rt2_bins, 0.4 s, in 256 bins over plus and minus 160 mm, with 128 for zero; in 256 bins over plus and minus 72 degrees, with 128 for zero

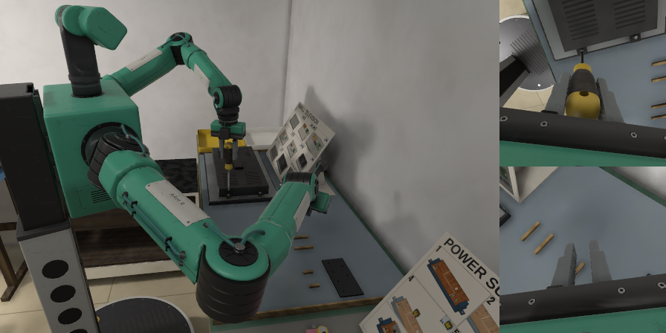R 587 -348 138, 62 36 -70, 50 -87 0, 18. L 458 -27 204, 1 0 -100, 71 -70 1, 32. Base. Camera -5 -965 684, 45 77 -45, 87 -49 3

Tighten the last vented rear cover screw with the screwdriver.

0 128 128 128 128 128 128 213 128 128 125 128 128 129 255 128 128 128
